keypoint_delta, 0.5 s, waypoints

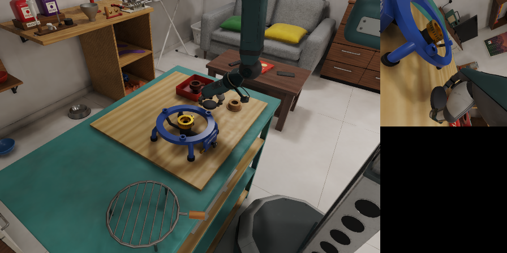R 91 548 790, -2 92 38, -100 -3 3, 34, tips 15 12 124, 15 79 125, 6 44 67. Camera 605, 1 65 76, 100 -2 0

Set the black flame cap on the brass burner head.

R465424443472498506502499494t501517498i501484498m500500496
